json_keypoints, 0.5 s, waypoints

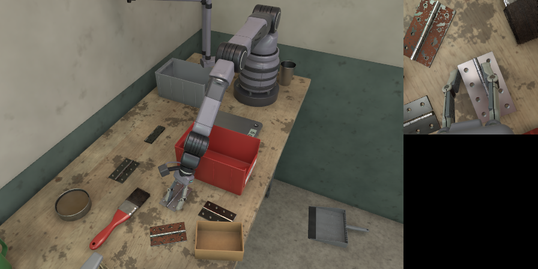R 466 -504 19, 20 -43 -88, -85 -52 6, 33. Camera 1002 -596 763, -71 24 -66, 32 95 0
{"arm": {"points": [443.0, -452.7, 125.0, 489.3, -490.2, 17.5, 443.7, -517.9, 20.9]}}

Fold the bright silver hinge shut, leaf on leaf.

{"arm": {"points": [452.5, -454.1, 124.2, 490.4, -496.5, 15.6, 444.8, -515.9, 18.7]}}
